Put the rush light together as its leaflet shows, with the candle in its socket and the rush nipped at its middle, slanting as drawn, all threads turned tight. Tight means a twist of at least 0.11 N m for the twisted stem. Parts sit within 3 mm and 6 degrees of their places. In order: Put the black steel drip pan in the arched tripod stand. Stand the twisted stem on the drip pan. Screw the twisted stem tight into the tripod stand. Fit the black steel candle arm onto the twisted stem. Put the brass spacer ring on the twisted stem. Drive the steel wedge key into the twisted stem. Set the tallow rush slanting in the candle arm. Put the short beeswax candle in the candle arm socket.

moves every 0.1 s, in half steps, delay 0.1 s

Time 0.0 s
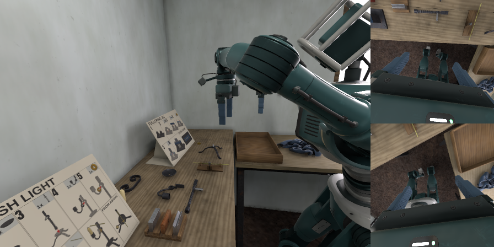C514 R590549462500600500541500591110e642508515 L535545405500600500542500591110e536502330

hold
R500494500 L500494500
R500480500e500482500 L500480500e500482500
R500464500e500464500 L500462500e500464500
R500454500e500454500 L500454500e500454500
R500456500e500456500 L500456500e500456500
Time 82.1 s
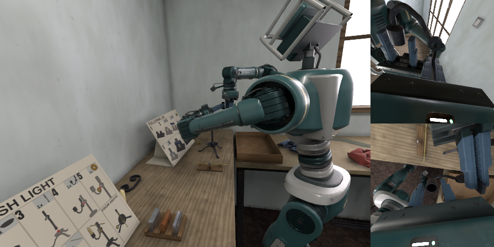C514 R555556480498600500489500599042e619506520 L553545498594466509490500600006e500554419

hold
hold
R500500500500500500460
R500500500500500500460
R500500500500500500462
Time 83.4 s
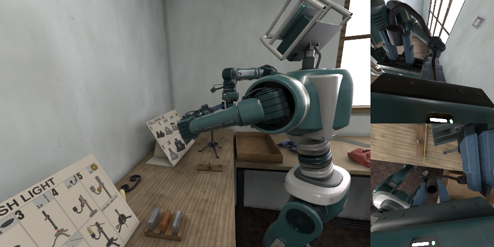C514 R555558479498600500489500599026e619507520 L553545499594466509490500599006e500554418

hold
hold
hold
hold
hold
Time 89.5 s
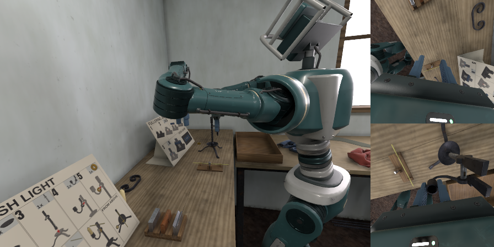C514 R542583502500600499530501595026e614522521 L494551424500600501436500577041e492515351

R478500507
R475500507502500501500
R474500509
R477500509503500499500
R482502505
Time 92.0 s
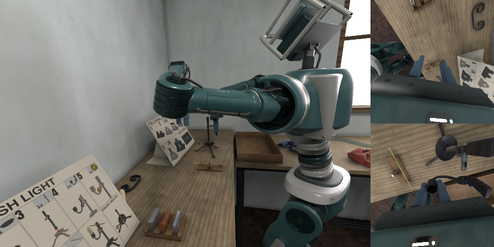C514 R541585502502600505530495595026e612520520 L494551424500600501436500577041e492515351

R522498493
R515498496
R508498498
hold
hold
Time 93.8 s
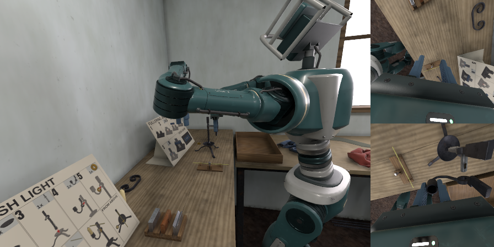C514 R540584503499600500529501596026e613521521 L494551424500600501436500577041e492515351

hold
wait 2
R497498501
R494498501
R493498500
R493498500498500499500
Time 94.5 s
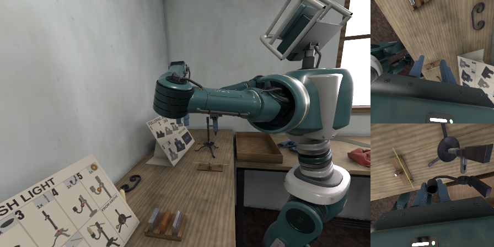C514 R539584503499600500529500596026e612521520 L494551424500600501436500577041e492515351

R492498502
R494498501
R497498501
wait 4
R499498502
R496500502
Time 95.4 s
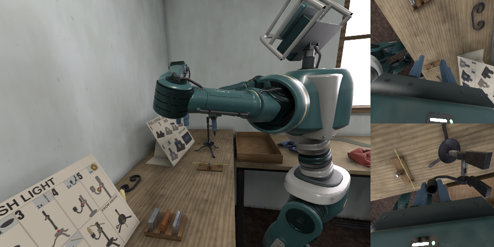C514 R538583503500600499529501596026e611521520 L494551424500600501436500577041e492515351

R494500501
R492500502
R488498504
R485498504
R481500506
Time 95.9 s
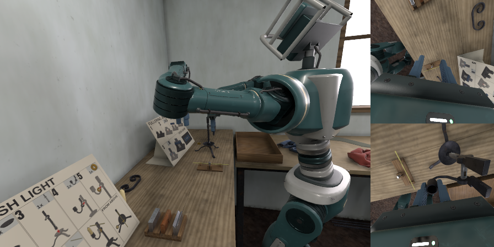C514 R536583504500600499529501596026e609522519 L494551424500600501436500577041e492515351

R478500507
R477500509
R477500509503500499500
R478500507
R481500506504500498500
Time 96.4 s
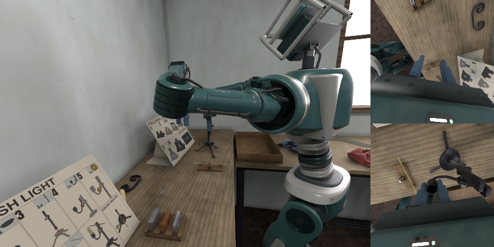C514 R530583506500600499529501596026e604523515 L494551424500600501436500577041e492515351

R489502505506500499500
R496504502508500498500
R499502502
R499502502503500499500
R499500502503500499500
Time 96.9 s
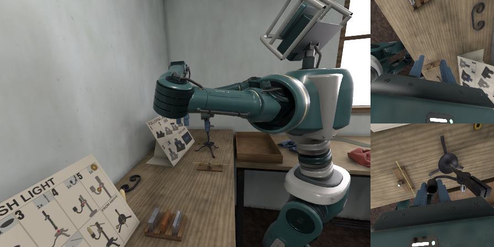C514 R528584507502600504529496596026e601523513 L494551424500600501436500577041e492515351

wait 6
R500500500500500500516
hold
hold
hold
hold
hold
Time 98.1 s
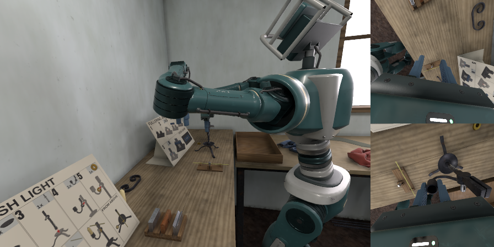C514 R528585507502600504530495595026e601523512 L494551424500600501436500577041e492515351

hold
hold
R498494499
R498484499
R499466497
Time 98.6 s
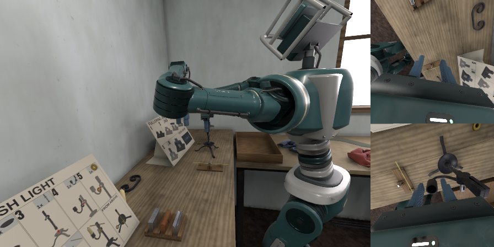C514 R527584507502600505530495595042e601522512 L494551424500600501436500577041e492515351

R499450497
R499448497
R498460499
R498476499
hold
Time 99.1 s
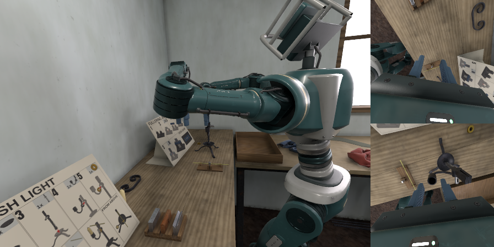C514 R527573506502600505529495595042e601517512 L494551424500600501436500577041e492515351

hold
hold
R500500500 B502502505
B509507520
B517514537
L494504498498500499500 B521518546
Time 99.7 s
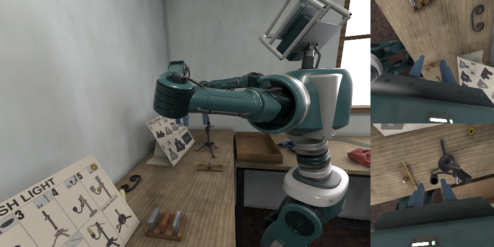C514 R524572504502600504527495596042e596517511 L492551422500600501434500576041e491515349

B520516542
B513510528
L506496502
hold
hold
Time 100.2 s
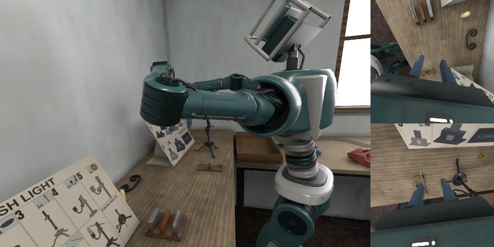C514 R501572494502600505515495599042e573517510 L480551409501600500426501567041e489515336

hold
hold
hold
hold
R502492511501502503508
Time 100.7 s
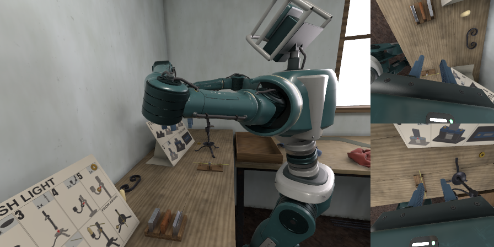C514 R502572495502600505516495599042e574517510 L481551409500600500426500567041e489515336

R504484527502502508500
R509470550504504515500
R515460571505506521500
R519458588505508525500
R520464598505510528500
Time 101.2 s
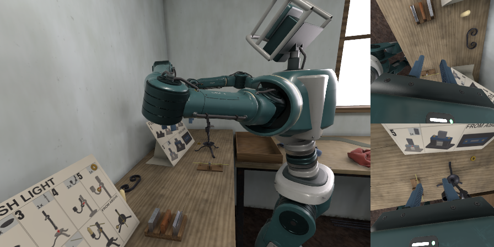C514 R504566505492599508519494598050e582513517 L481551409500600500426500567041e489515336

R520478606506510531500
R520488608507510532500
R522496610507510532500
R521502607507510532500
R519520596507508529500
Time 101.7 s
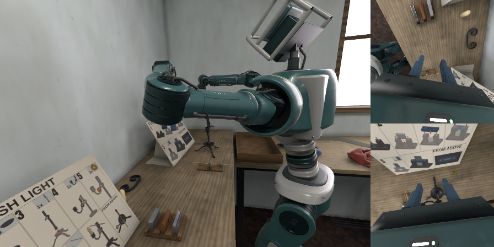C514 R510560533465592515530495595050e604515530 L481551409500600500426500567041e489515336

R517540585507508525500
R514566568505506521500
R511586554503504517500
R510598546503504514500
R509600543504504512500e515542503
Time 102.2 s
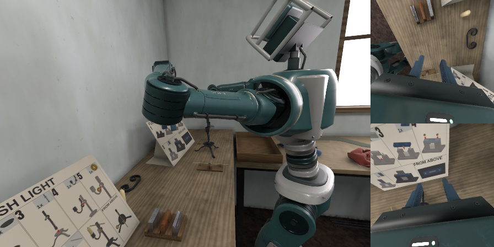C514 R514574554447582523537498593050e618526536 L481551409500600500426500567041e489515336

R511602541504504512500
R510598538502504511500
R507592529502504508500
R504582519503502507500
R503564509
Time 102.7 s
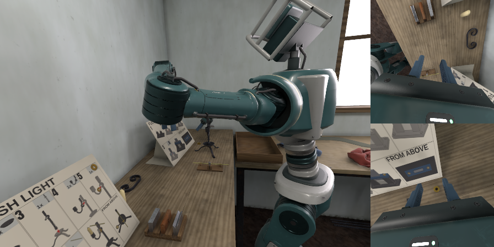C514 R516600565440576527541500591050e620538536 L481551409500600500426500567041e489515336

R502544504
R500526500
R500514500
hold
hold
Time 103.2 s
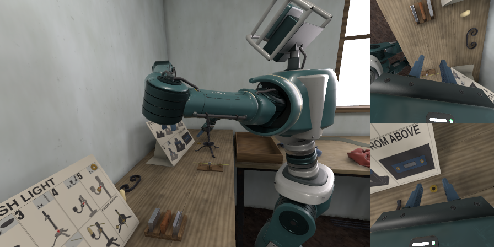C514 R517611566439574528541500591050e618544534 L481551409500600500426500567041e489515336

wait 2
R500500500
hold
R500500500499500502500
hold
R500500500
hold
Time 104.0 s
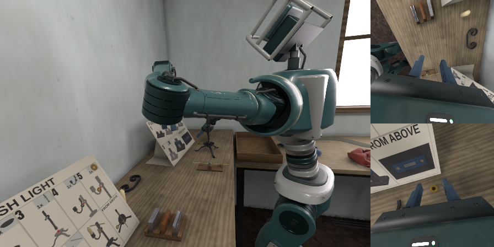C514 R517611566439574527541500591050e618544534 L481551409500600500426500567041e489515336

R498506499
R496514499
R491528499
R491538499
R492544497
R496542499
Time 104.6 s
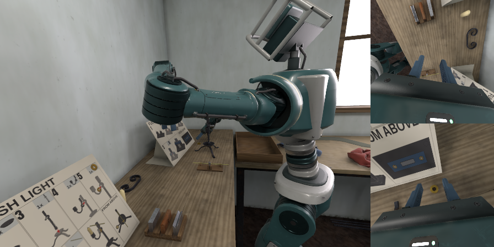C514 R515617566439574527541500591050e616547533 L481551409500600500426500567041e489515336

R499538497
R500528500
R500518500
R500510500
hold
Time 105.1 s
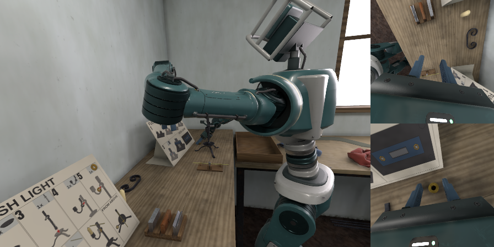C514 R514626566439574527541500591050e612551531 L481551409500600500426500567041e489515336

hold
hold
R500500500500500500460
R500500500500500500460
R500500500500500500460
R500500500500500500460
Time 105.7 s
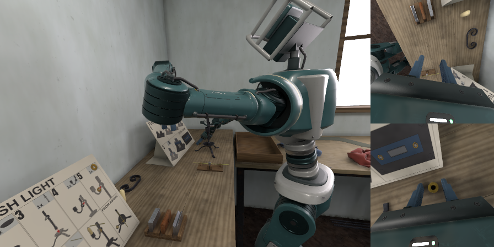C514 R515626566439574527541500591040e612552531 L481551409500600500426500567041e489515336

hold
hold
hold
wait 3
R500492500
R500482500
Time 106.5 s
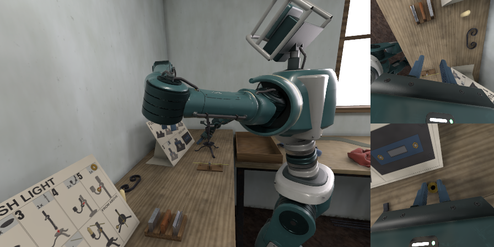C514 R515626566439574527541500591025e612552531 L481551409500600500426500567041e489515336

R499464502
R500444500
R501422498498502499500
R502410497496504502500
R505404493489510505500
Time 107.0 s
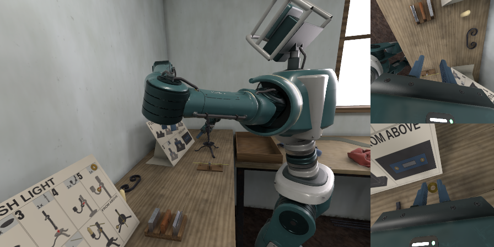C514 R515614566439574528542500591025e616546534 L481551409500600500426500567041e489515336

R508406488484516506500
R511406484480522508500
R515410481476524510500
R516410480475526512500
R516412480475526512500e531464504
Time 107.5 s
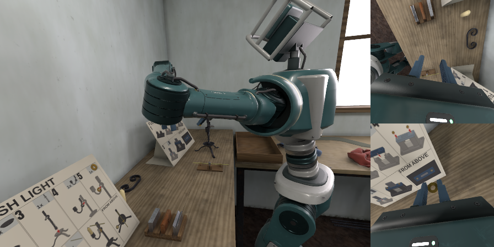C514 R518586562438574526556519580025e625536536 L481551409500600500426500567041e489515336

R516410480475526512500
R516412480473526511500
R515412481473528511500
R515416481475528512500
R515426479475526512500
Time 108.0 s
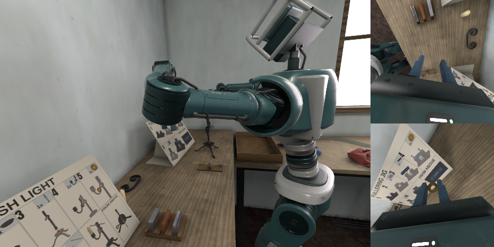C514 R522565556436573524569541559025e632527537 L481551409500600500426500567041e489515336

R515442479473526511500
R516466480473526511500
R515484481473526511500
R516496480474524509500
R516498480474524509500
